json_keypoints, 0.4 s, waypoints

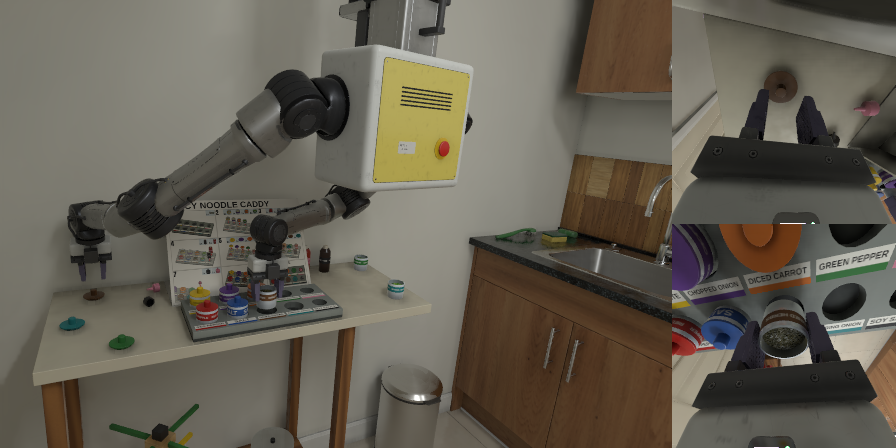R 230 174 73, 0 0 -100, -17 -99 0, 51. L 569 526 72, 16 -4 -99, -17 -98 1, 36. Base. Camera -695 699 537, 76 -61 -24, -61 -79 8
{"right": {"points": [229.9, 174.3, 193.4, 235.8, 208.9, 73.3, 223.7, 138.9, 73.5]}, "left": {"points": [549.3, 530.2, 190.1, 564.1, 497.9, 72.1, 573.9, 553.4, 71.6]}, "base": [0.0, 0.0, 0.000]}

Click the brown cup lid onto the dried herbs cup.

{"right": {"points": [229.3, 173.3, 192.7, 234.8, 206.5, 72.7, 223.3, 140.3, 72.7]}, "left": {"points": [552.1, 530.7, 169.1, 567.0, 499.4, 50.8, 576.8, 555.0, 50.8]}, "base": [0.1, 0.0, 0.000]}
